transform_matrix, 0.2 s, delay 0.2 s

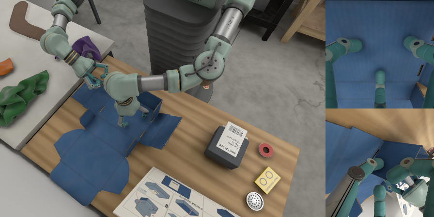R 520 -144 49, -6 70 -71, -6 71 70, 10, tips 0 -1 148, 16 10 108, -16 9 108. L 576 32 16, 0 1 -100, -48 88 0, 71, tips 0 50 146, 35 -19 144, -36 -19 145. Base. Camera 765 308 731, -36 -23 -90, -51 86 -1
right matrix: -0.996 -0.064 -0.064 0.520 -0.090 0.712 0.697 -0.144 0.001 0.700 -0.715 0.049; gripper: 0.010; thumb: 0.000 -0.001 0.148; index: 0.016 0.010 0.108; middle: -0.016 0.009 0.108
left matrix: -0.879 -0.476 0.001 0.576 -0.476 0.879 0.006 0.032 -0.004 0.005 -1.000 0.016; gripper: 0.071; thumb: 0.000 0.050 0.146; index: 0.035 -0.019 0.144; middle: -0.036 -0.019 0.145
base: 0.000 0.000 0.000

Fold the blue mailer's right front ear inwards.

right matrix: -0.974 -0.159 -0.159 0.521 -0.225 0.695 0.683 -0.082 0.002 0.701 -0.713 0.052; gripper: 0.009; thumb: 0.000 0.000 0.147; index: 0.016 0.009 0.109; middle: -0.016 0.009 0.109
left matrix: -0.880 -0.474 -0.003 0.574 -0.474 0.880 -0.001 0.033 0.003 0.000 -1.000 -0.003; gripper: 0.082; thumb: 0.000 0.049 0.147; index: 0.041 -0.024 0.147; middle: -0.042 -0.025 0.146
